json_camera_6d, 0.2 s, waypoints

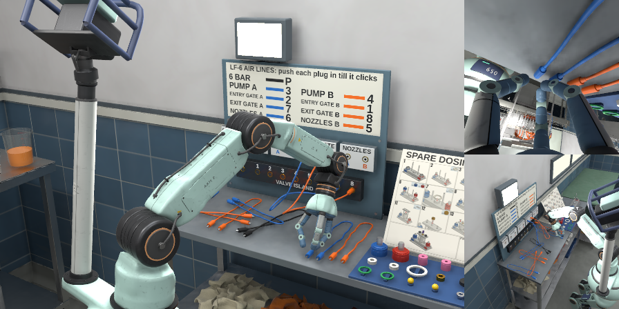R 238 265 1618, -25 94 -21, 84 10 -54, 16, tips 0 -32 146, 6 3 145, -8 4 147. Base. Camera 1677, -3 -95 -32
{"arm": {"position": [0.238, 0.265, 1.618], "rotation": [0.489, 0.314, 0.814, 0.836, 0.099, -0.540], "gripper": 0.016, "thumb": [0.000, -0.032, 0.146], "index": [0.006, 0.003, 0.145], "middle": [-0.008, 0.004, 0.147]}, "base": [0.000, 0.000, 0.000]}

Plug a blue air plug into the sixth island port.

{"arm": {"position": [0.241, 0.268, 1.625], "rotation": [0.488, 0.311, 0.816, 0.840, 0.089, -0.536], "gripper": 0.014, "thumb": [0.000, -0.032, 0.146], "index": [0.005, 0.003, 0.145], "middle": [-0.007, 0.004, 0.147]}, "base": [0.000, 0.000, 0.000]}
